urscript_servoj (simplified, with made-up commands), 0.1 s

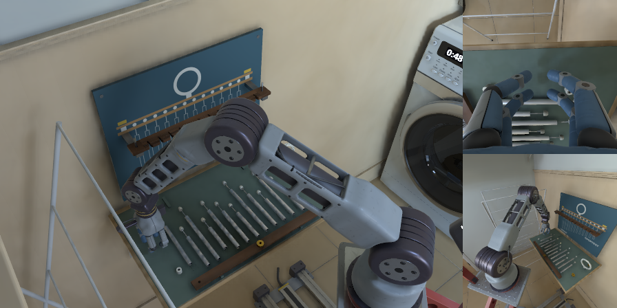R joints 10 55 87 0 38 35, 886 -106 40, 1 0 -100, 71 -70 0, 24, tips 18 -20 146, 18 20 147, -18 20 146, -18 -20 146. Torso joints 459. Base. Camera 505 582 1165, 14 -69 -71, -98 -19 -1
servoj([0.1680, 0.9682, 1.5103, 0.0038, 0.6570, 0.6075])
rq_move(207)
set_thumb([0.018, -0.020, 0.146])
set_index([0.018, 0.020, 0.147])
set_middle([-0.018, 0.020, 0.146])
set_ring([-0.018, -0.020, 0.146])
set_torso([0.459])
set_base([0.000, 0.000, 0.0000])

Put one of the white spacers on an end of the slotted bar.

servoj([0.1793, 0.9766, 1.4865, -0.0175, 0.6580, 0.6129])
set_index([0.018, 0.020, 0.146])
set_base([0.000, 0.000, -0.0003])
